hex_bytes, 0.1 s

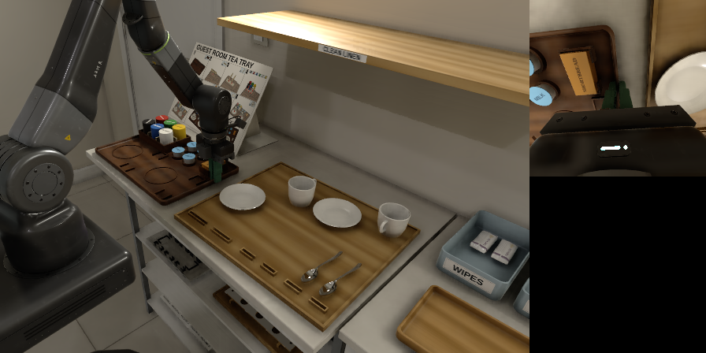R -117 577 933, 0 100 1, 70 1 -71, 6. Base. Camera 1459, 2 52 85, 100 -4 0

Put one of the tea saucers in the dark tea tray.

800800800800800800D1C800800800
